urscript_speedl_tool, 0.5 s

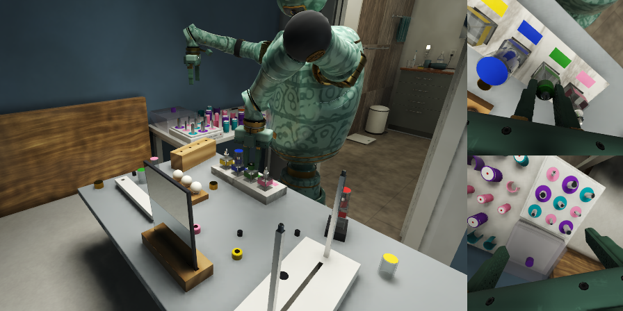R -191 219 1413, 1 100 0, -12 0 -99, 110. L 68 388 804, -1 100 0, 93 1 -37, 24. Base. Camera 1275, 1 41 91, 100 -2 0

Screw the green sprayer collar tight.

speedl(in_tool([0.000, 0.000, 0.000, 0.00, 0.00, 0.00]), a=5) # right
rq_move(0) # right
speedl(in_tool([0.000, 0.000, 0.000, -0.01, -0.01, 1.43]), a=5) # left
rq_move(255) # left
set_base([0.000, 0.000, 0.000])
